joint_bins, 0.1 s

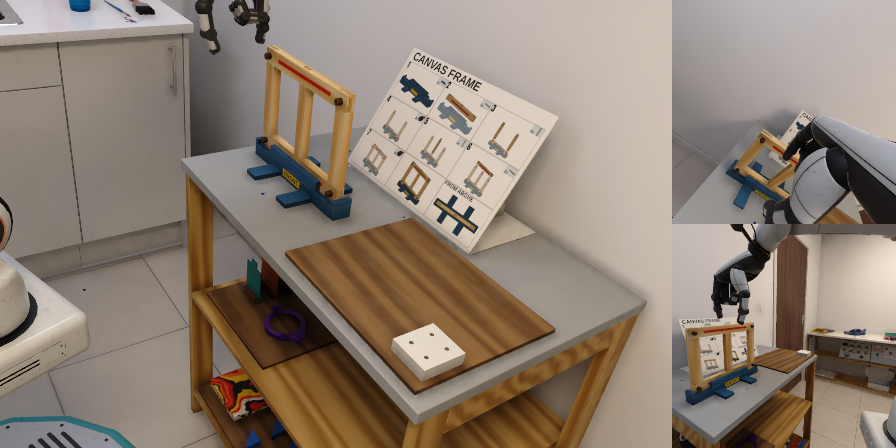R joints -7 -5 94 -39 61 17, 637 21 303, 12 -4 -99, 94 -31 12, 49, tips 22 18 176, 21 114 178, 9 62 105, -14 58 93, -30 56 84. Torso joints 374. Base. Camera -251 -862 671, 70 48 -52, 61 -79 10

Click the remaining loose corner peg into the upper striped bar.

128 128 128 128 128 128 91 128 128 128 128 128 128 128 128 128 128 128 128 128 128 128 128 128 128 128
